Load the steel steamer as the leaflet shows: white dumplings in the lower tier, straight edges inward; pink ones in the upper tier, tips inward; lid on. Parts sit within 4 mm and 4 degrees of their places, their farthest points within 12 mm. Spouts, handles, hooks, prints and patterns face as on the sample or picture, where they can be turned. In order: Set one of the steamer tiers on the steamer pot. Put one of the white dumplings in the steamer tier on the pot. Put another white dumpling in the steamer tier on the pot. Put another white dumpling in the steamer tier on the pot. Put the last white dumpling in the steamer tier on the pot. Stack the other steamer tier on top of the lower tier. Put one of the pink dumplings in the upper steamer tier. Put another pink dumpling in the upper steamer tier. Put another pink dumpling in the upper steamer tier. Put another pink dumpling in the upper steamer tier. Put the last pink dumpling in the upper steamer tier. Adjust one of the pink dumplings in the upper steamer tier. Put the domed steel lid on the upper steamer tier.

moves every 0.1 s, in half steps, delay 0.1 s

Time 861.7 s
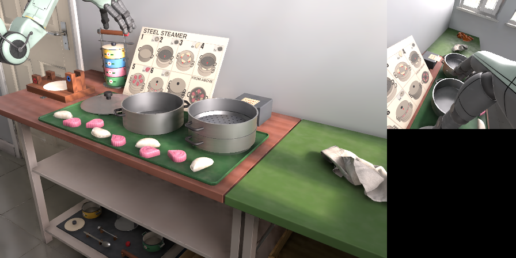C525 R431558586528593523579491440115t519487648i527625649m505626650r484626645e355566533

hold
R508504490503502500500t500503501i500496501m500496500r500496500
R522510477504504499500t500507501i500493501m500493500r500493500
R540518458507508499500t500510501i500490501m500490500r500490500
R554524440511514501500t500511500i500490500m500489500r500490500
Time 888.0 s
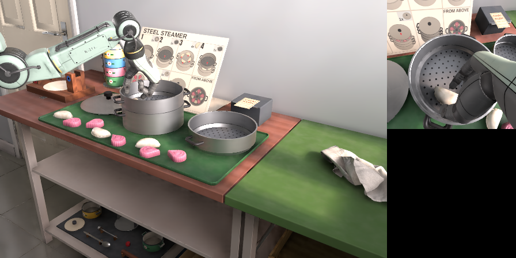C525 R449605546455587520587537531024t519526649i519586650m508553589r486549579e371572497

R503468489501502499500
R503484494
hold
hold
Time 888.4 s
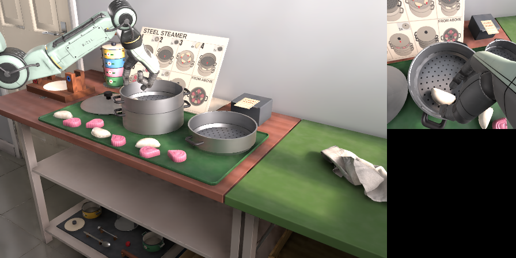C525 R450598544457588522589535530024t519526649i519586650m508553589r486549579e372572496

hold
R502496485503502497500t500499500i500501500
R509492465505504493500t500496500i500504500
R517490444506508492500t500492500i500507500
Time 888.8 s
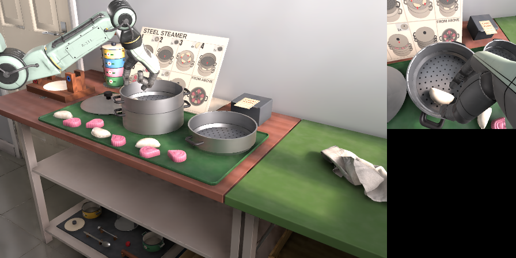C525 R451597542459588523589534530025t519526649i519587650m508553589r486549579e372572495

R522490426508512490500t500490500i500510500
R525496415509512486500t500489500i500511500
R524506413509512483500t500489500i500511500
R522528420509514483500t500488500i500511500
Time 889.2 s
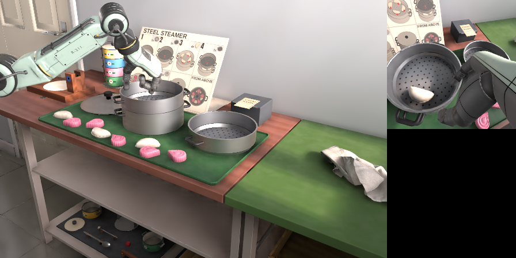C525 R456596528468590531594525525040t519516649i519597650m508553589r486549579e369574488

R520552430509514483500
R515572446508512485500
R509582459508512485500
R504580469508512485500
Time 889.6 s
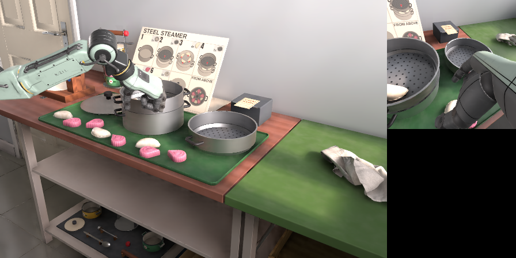C525 R461608511484590541598511516057t519505649i519608650m508553589r486549579e360578481

R503574476505512485500
R502558485503508489500
R500538492502504493500
R502518496
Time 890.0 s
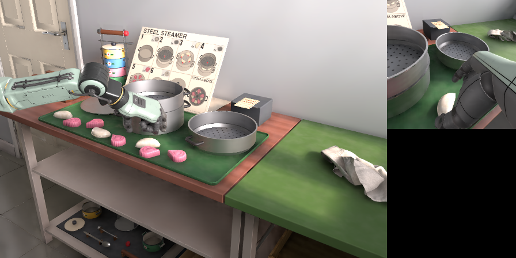C525 R462622507495589546600501509057t519504649i519608650m508553589r486549579e351581480

hold
hold
hold
R500512500500502500500
R500526500
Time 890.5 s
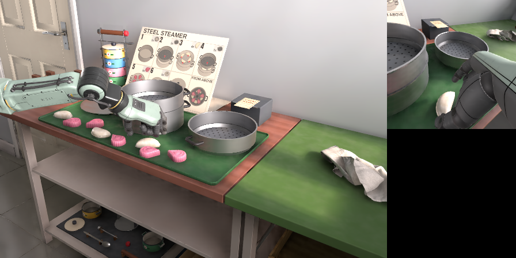C525 R463624506496589545600500509057t519504649i519608650m508553589r486549579e350581480

R500532500
R500530500
R500526500
R500520500
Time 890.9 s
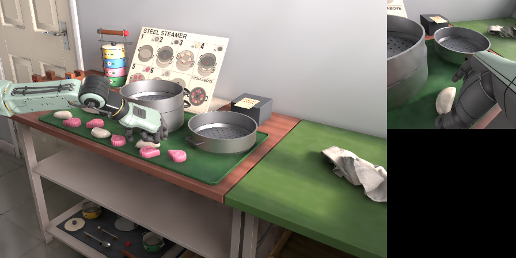C525 R463630506496589546600500508057t519504649i519608650m508553589r486549579e349581480

R499510501
hold
R500500500
hold
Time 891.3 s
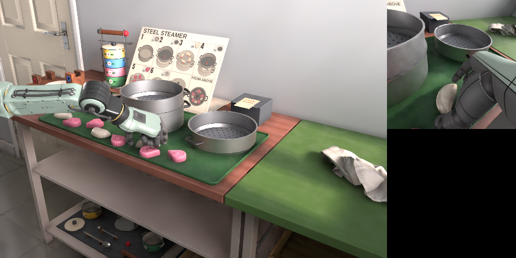C525 R463633506496589546600500508057t519505649i519608650m508553589r486549579e349581480

Rt500501500i500501500
Rt500505500i500498500
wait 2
Rt500504500i500498500
Ri500498500
Rt500503500i500498500
Rt500503500i500497500
Rt500504500
Ri500497500
Rt500504500i500497500
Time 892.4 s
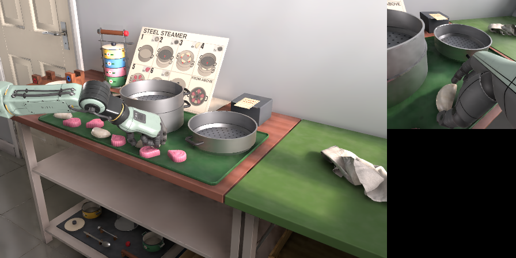C525 R463633506496589546600500508046t519513649i520603650m508553589r486549579e349581480

Rt500504500
Rt500499500i500501500
Rt500503500i500497500m500500499r500500499
Rt501506499i501493499m500500496r500500496
hold
R500498500t501508499i501493499m500500496r500500496
R499480501t500509500i500493500m500500496r500500497
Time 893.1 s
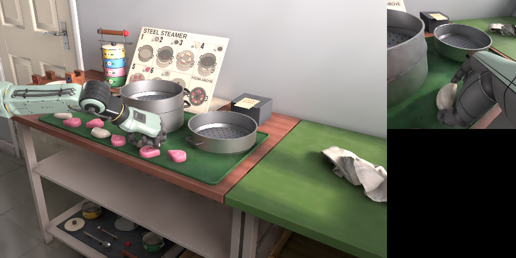C525 R463633506496589546600500508041t519516649i520600650m508553586r486549576e349581480

R498458504i500492500m500500496r500500497
R499434514m500500496r500501497
R499416525500498500500
R497406532t501508499m500500496r500501497
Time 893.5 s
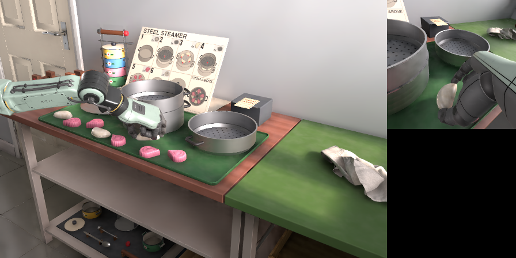C525 R463624508497589546600500508039t519518649i520599650m508553581r486549572e349581480

R497404535500496500500
R498406542500494500500t501508499i501492500m500500497r500501497
R497416554500490500500m500501498
R495444575501484501500
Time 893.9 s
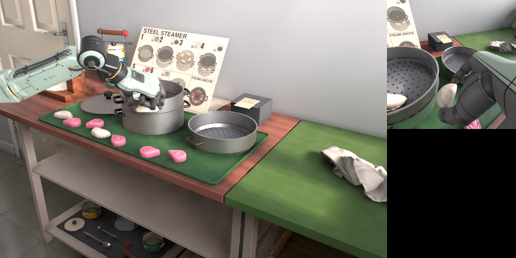C525 R462606514496589545600499510037t520519649i520598650m508553578r486550570e353581482

R494476592501478501500
R494504600501478501500
R494522600500480500500
R491534597500484500500t500508499i500492499r500501499
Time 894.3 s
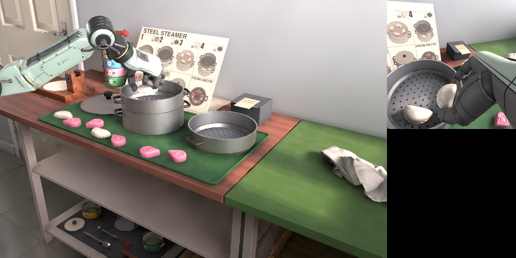C525 R461596532490589544597500523037t519520649i520597650m508554576r486551568e359578487

R493536596501490499500
R493536590501492499500
R493534582501494499500
R496526561
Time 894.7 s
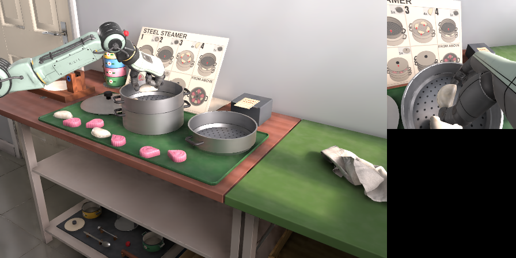C525 R458604556484589542594500534035t519520649i519596650m508554576r486552567e361577493

R498516540501498499500
R499508517
hold
hold
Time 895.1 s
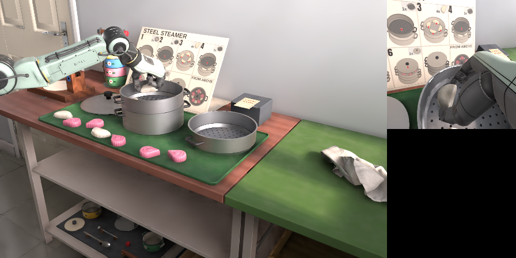C525 R458608566484589542593500536035t519521648i519595650m508554576r486552567e362576496

R500500500
R499502501
R497516500
R497530500t501508500i501493500
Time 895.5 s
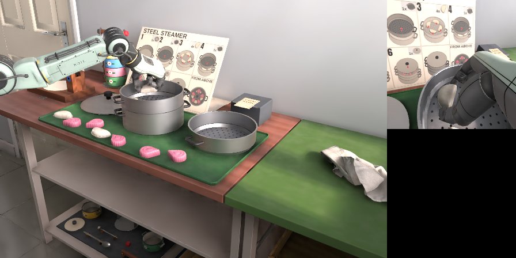C525 R458609566484589542593500536034t519521648i519595650m508554576r486552567e361577496

R497530500
R499524499
R500514500
hold
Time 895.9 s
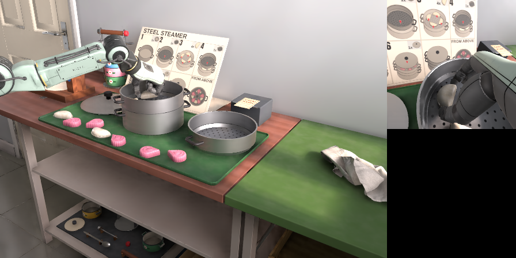C525 R457615566484589542593500536033t519522649i520595650m508554576r486552567e360577496

hold
hold
Rt500505499i500494500
Rt500502500i500498500
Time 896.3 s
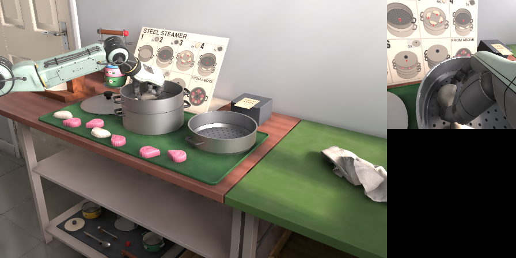C525 R457615566484589542593500536033t519522649i520595650m508554576r486552567e360577496

Rt500499500i500501500
hold
Rt500499500i500501500
Rt500499500i500501500
